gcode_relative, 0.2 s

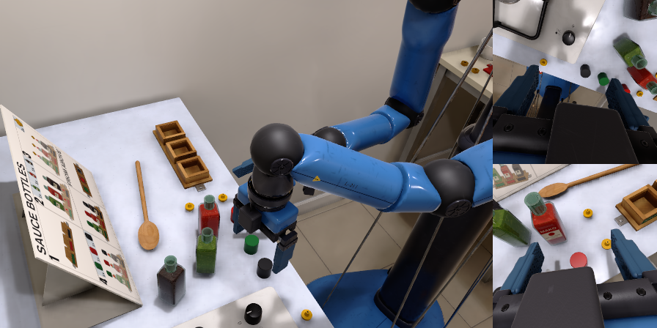R 458 -310 103, 67 -45 -59, -56 -83 0, 94. L 599 -105 225, 0 0 -100, 0 -100 0, 94. Base. Camera 971 212 876, -51 -51 -69, -76 64 8

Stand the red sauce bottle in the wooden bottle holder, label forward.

T1 G91 G1 X16.4 Y22.2 Z-10.1 A0.5 B0.6 C4.5 S72.0
